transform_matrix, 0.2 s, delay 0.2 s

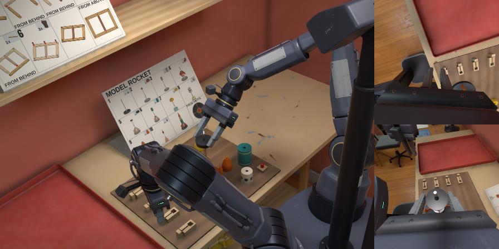R 460 4 248, 6 72 -69, 100 -9 0, 55. L 369 280 190, 0 -1 -100, 93 -38 1, 17. Base. Camera -367 759 1167, 61 -51 -61, -69 -72 -8
right matrix: 0.058 0.996 0.062 0.460 0.689 -0.085 0.719 0.004 0.722 0.001 -0.692 0.248; gripper: 0.055
left matrix: 0.377 0.926 0.004 0.369 0.926 -0.376 -0.009 0.280 -0.007 0.007 -1.000 0.190; gripper: 0.017
base: 0.000 0.000 0.000

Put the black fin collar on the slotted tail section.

right matrix: 0.057 0.996 0.065 0.460 0.690 -0.086 0.719 0.003 0.722 0.003 -0.692 0.165; gripper: 0.045
left matrix: 0.377 0.926 0.004 0.370 0.926 -0.377 -0.009 0.280 -0.007 0.006 -1.000 0.190
